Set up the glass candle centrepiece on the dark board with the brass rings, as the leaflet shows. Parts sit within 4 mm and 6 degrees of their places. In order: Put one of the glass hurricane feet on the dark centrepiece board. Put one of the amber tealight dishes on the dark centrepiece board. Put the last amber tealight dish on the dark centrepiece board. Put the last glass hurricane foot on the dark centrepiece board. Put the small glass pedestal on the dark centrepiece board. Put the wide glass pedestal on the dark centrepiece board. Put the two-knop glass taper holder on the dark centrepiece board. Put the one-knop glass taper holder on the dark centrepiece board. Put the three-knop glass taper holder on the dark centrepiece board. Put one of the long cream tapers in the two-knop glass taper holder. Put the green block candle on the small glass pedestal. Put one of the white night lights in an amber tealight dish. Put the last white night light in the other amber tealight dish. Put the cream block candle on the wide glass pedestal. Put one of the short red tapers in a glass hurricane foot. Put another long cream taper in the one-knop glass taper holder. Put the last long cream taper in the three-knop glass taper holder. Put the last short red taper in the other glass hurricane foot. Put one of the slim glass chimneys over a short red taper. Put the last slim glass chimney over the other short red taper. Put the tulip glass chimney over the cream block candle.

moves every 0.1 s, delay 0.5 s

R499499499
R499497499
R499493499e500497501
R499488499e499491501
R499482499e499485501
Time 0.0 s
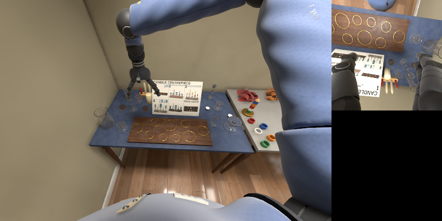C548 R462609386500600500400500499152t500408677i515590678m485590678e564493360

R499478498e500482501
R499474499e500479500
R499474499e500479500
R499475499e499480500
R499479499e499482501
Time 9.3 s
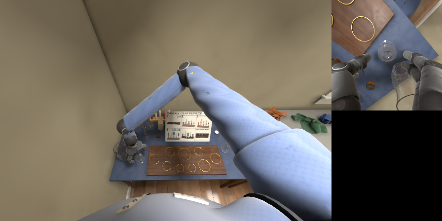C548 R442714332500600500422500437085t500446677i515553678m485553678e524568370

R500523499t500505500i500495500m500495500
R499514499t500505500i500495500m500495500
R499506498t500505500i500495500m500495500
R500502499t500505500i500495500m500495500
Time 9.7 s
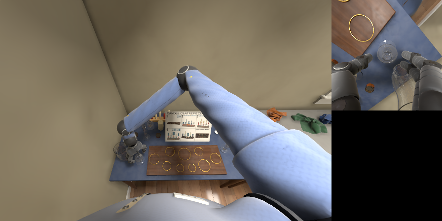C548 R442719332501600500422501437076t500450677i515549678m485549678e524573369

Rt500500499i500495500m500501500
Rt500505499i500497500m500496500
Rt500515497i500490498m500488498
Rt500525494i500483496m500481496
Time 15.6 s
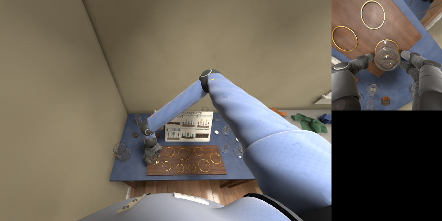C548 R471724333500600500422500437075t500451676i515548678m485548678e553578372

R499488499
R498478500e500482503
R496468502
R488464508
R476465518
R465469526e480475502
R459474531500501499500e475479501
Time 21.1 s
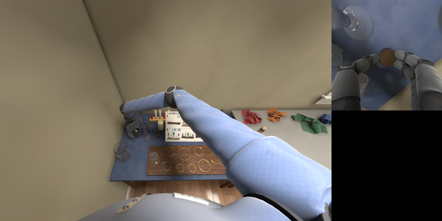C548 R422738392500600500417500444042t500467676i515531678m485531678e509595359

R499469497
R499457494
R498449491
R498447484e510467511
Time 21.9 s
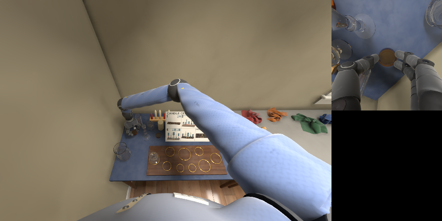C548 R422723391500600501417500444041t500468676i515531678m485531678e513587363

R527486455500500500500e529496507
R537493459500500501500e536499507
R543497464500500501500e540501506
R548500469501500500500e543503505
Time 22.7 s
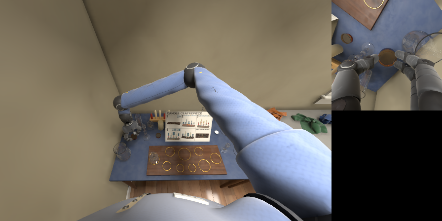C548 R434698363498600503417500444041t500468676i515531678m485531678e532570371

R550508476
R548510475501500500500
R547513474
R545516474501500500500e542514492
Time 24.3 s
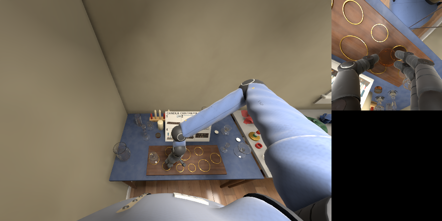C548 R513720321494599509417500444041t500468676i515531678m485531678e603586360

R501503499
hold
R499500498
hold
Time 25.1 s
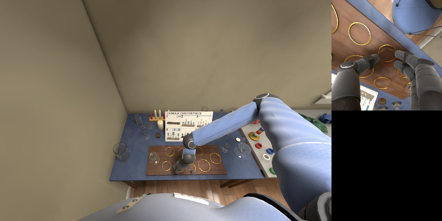C548 R524730316494599510417500444041t500468676i515531678m485531678e622598347

hold
R498498499
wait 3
R499502500
R499505501
R499506500
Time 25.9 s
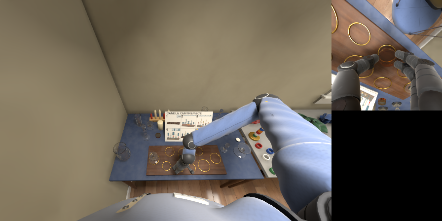C548 R524730315494599510417500444041t500468676i515531678m485531678e622598347

R500504499
R501502497501501500500
R502501496
R501501497498500499500
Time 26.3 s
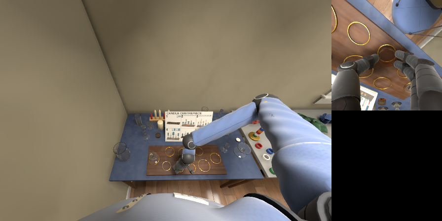C548 R524731316494599510417500444041t500468676i515531678m485531678e621598347

R499501500496500497500
R497501502494500496500
R496500502494500495500
R497500502496500496500
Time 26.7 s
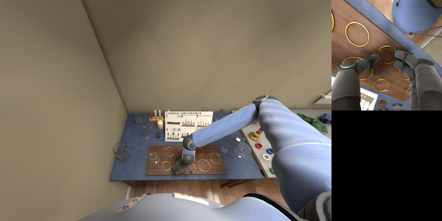C548 R524733315494599510417500445041t500468676i515531678m485531678e622600346

R498500501498500498500
hold
hold
Rt500516495i500487497m500487497
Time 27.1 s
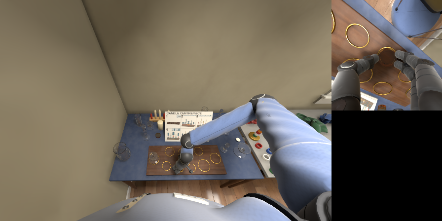C548 R524734315498600504417500445041t500468676i515531678m485531678e619600348

R499500499t500505499i500496499m500496499
Rt500499500i500501500m500501500
Rt500498500i500502500m500502500
Rt500497500i500503500m500503500
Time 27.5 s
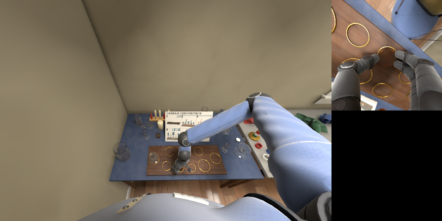C548 R524734316500600501417501445041t500468676i515531678m485531678e615599351

Rt500496500i500504500m500504500
Rt500488500i500512500m500512500
Rt500489500i500511500
hold
hold
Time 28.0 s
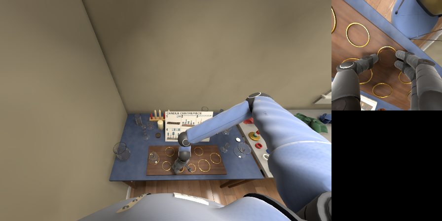C548 R524734316500600501417501445045t500465676i515533678m485533678e615599351

hold
hold
R499498499
R499492499e502492502
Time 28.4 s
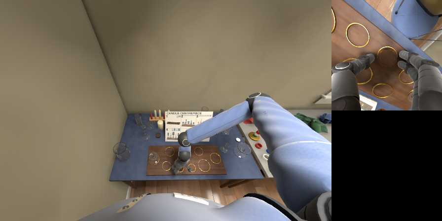C548 R524734316500600501417501445067t500455676i515544678m485544678e615599351

R498484501
R493476507500501500500
R487473515500504500500
R480472524500509500500
R474474531500514499500e482479516
R473479531499516499500e481482515
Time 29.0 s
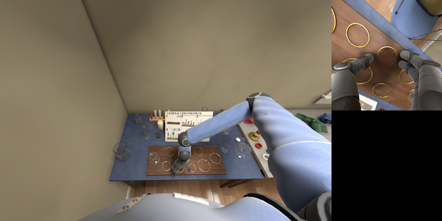C548 R524733316500600501417501445070t500453676i515545678m485545678e615598351

R475483530500517499500
R479487526500518500500
R480488525500518500500
R481491523500518500500
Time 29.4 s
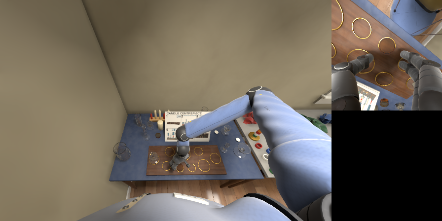C548 R519723322500600501413500450070t500453676i515545678m485545678e612591355

R481493523501518500500
R482496522501518500500
R482497522500517500500e489499504
R481497521500517500500e488500504
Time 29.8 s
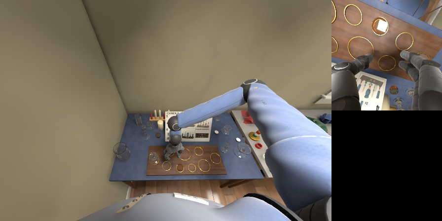C548 R510716335500600501404501473070t500453676i515545678m485546678e604585360

R481497521500518500500e488500504
R482499521500518500500
R483500522501517500500
R484501523501517500500
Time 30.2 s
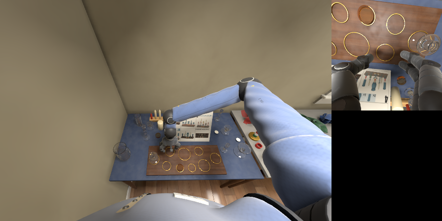C548 R502713345500600501400500499070t500453676i515545678m485546678e599585362

R484503523501518500500
R484504525500518500500
R484506527500517500500
R484508529501517500500e487508501
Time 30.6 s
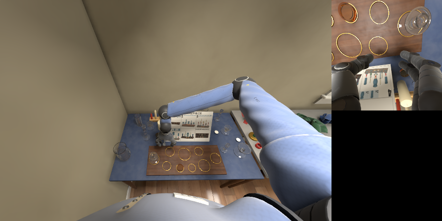C548 R495713354500600500403500525070t500453676i515545678m485546678e593585364

R484511531501518500500e485509501
R484515535501518500500e482513500
R483519537501516500500e479514500
R485521532501511501500
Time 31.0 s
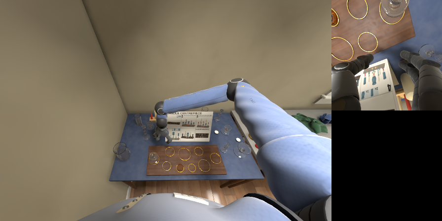C548 R488714364501600500413501549070t500453676i515545678m485546678e588588365

R488521524501507501500
R494517514
R497512506501501500500
R499507501
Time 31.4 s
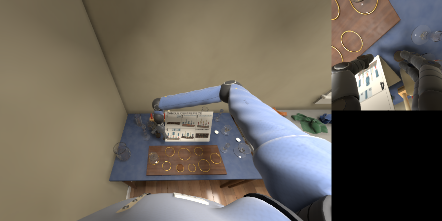C548 R482719378501600499428501570070t500453676i515545678m485546678e580592365

R499503500501500500500
hold
R499499499
hold
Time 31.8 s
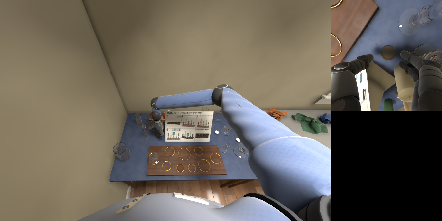C548 R478728389500600499437501578070t500453676i515545678m485546678e573597365

hold
R499504498t500505500i500495500m500495500
R498509498
R498514498t500505500i500495500m500495500
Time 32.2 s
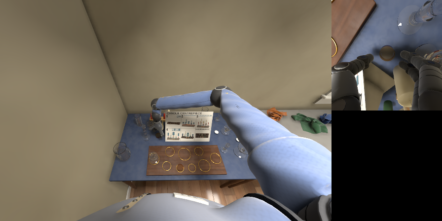C548 R477730390500600500437500578070t500453676i515545678m485546678e572599364

R498514499t500505500i500495500m500495500
R499512499t500505500i500495500m500495500
R499507499t500505500i500495500m500495500e495502500
Rt500505500i500495500m500495500e496499501
Rt500505500i500495500m500495500
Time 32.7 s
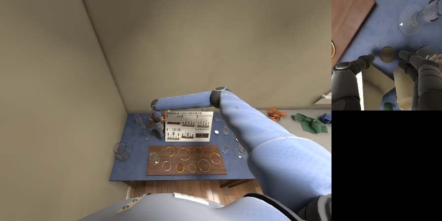C548 R477733389500600500437500578062t500457676i515542678m485542678e572600364

Rt500505500i500495500m500495500
Rt500505500i500495500m500495500
Rt500501500i500499500m500499500
Rt500508498i500494498m500494498
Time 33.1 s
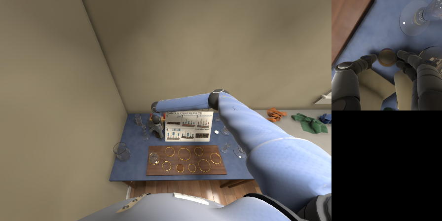C548 R477738389500600500437500578051t500463676i515536678m485536678e570603363

Rt500516495i500488496m500488496
Rt500522492i500483495m500483495
Rt500521493
R499495499t500521493m500483496
R500490498
R502483493t500517495m500485496
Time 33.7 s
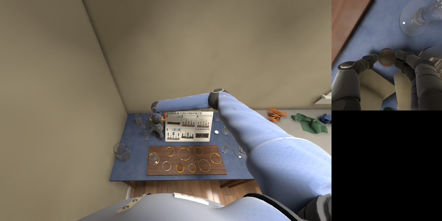C548 R477738390500600500437500578043t500466677i515532678m485532678e570603363

R505477485t500517495i500487497m500487497
R511472472500501499500t500518494
R517473460500501499500t500519493e526490499
R522478453501501499500t500520492i500488497m500487496e529492497
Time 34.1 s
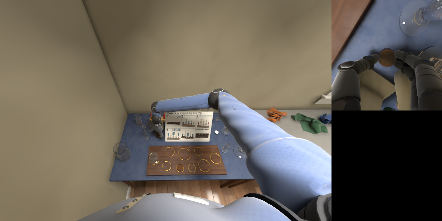C548 R477737390500600500437500578037t500471675i515529677m485530678e570602364

R526483452501502499500e530494495
R530489453500503498500
R533492456500503498500
R536495457500504498500
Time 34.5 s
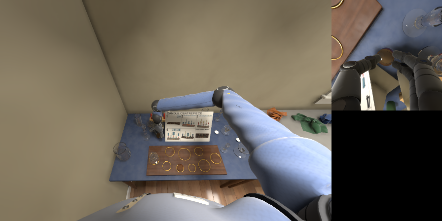C548 R480729383500600500438500578028t500474676i515524676m485525677e576599364

R540497459500504497500e532500489
R542499462501504497500e527489494
R542500464501504497500e524482497
R542501464501504497500e528488493
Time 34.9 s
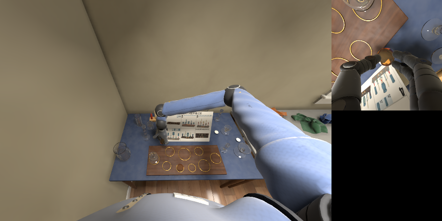C548 R490721365501600502440499580028t500474675i515524677m485525677e589596362

R543501464500504497500e532498486
R544502463500504498500e536502481
R543503464501503498500e537503480
R543505464501502498500e538505477
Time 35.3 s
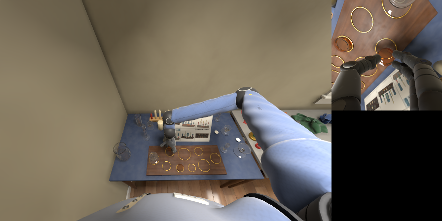C548 R507721348504600504444499583028t500474675i515524677m485525677e602595358

R541508465500502498500e542513470
R534510471
R527511477
R516510486
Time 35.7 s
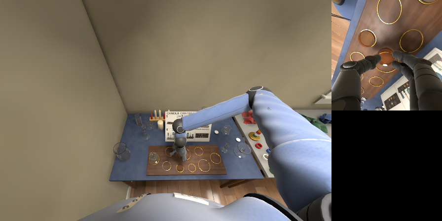C548 R525722333507600505449499586028t500474675i515524677m485525677e614593353

R508508492
R502505497
R500503498
hold
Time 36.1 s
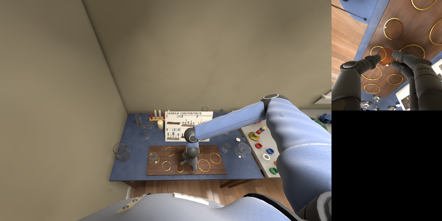C548 R542725319509599506452499587028t500474675i515524677m485525677e629597342

hold
hold
R499493498
R499487496
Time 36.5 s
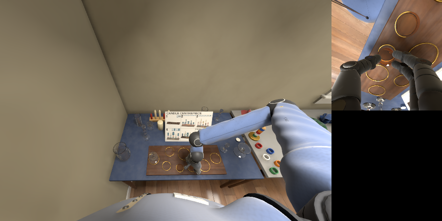C548 R547729316509599506452500587028t500474675i515524677m485525677e634599338

R498478494499500502500
R500472494497501504500
R506472502495501506500t500521492m500488497
R511479512493500509500e548470467
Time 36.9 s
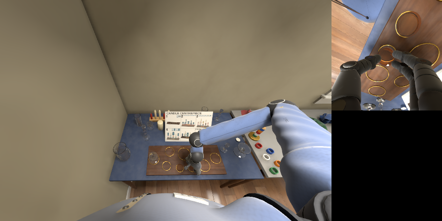C548 R547730315509599506452500587028t500474675i515524677m485525677e634600338

R511496518492500511500
R507513518492500511500
R500522508493500509500
R494523498495500507500
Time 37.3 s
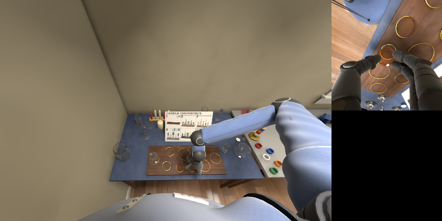C548 R547722313507600504452500588028t500474675i515524677m485525677e639595336

R492518492
R493511491500501502500
R496506493
R498503496
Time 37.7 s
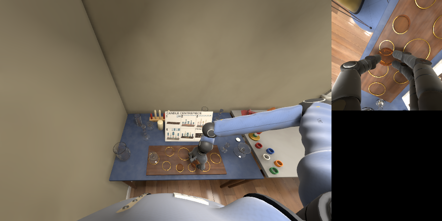C548 R550720319493600493452503588028t500474676i515525677m485525677e654587324

hold
hold
hold
R500503500
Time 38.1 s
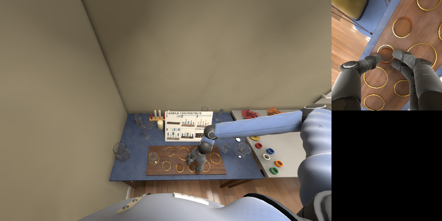C548 R548728317487598488452504588028t500474676i515525677m485525677e655592320

R501506500e500500499
R501507499
R499504499
R496502497
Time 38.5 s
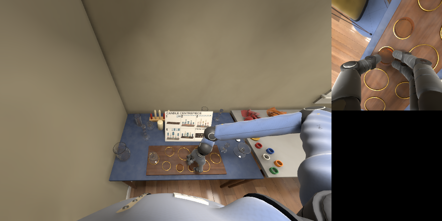C548 R548729317487598489452503588028t500474676i515525677m485525677e655593320

R495501497
R496502498499500502500
R499503499498500504500
R502503500497500506500t500517494i500487496m500484495
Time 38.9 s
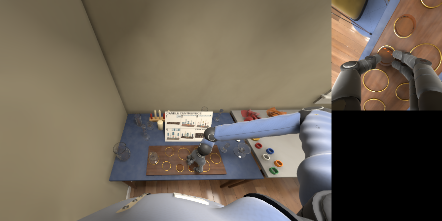C548 R548732317487598489452504588028t500474675i515525677m485525677e655594320

R503503501497500507500
R503504501498500505500
hold
hold
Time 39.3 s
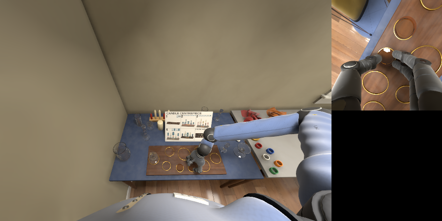C548 R547732316485598488452504588027t500476675i515524677m485526678e654595320

R501502500
R501499500
R501496500
R501493499
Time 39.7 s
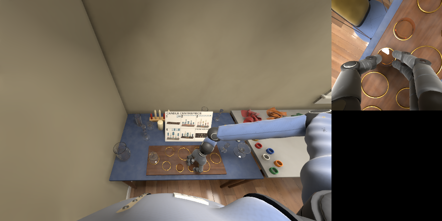C547 R548733317478596483451504587027t500476675i515524677m485527678e658594316

R500492499
R499493499502500498500
R498495499502500497500
R498497499502500496500
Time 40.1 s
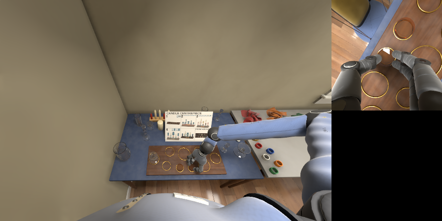C548 R548732317478596483452504587027t500475675i515523677m485526678e659594316

R499498500502500495500
R499498499503500495500
hold
R498499498501501498500
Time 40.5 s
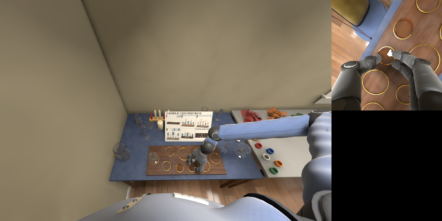C548 R548730317479597485452503588027t500475676i515523677m485525678e659593315

hold
R499499499500500499500
hold
hold
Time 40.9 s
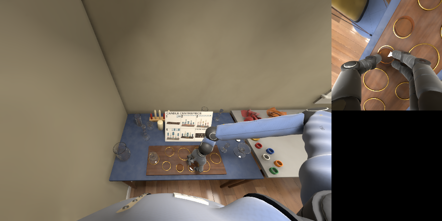C548 R548730317485598488452503588027t500475676i515523677m485525678e657593318

hold
R499502499e501499500
R499506499
R499506499
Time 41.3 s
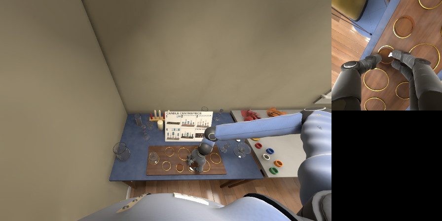C548 R548730317486598489453504588027t500475676i515523677m485525678e656594319

R498505498
R497505497
R495505496500500501500
R496506496499500503500
R497507497498500505500
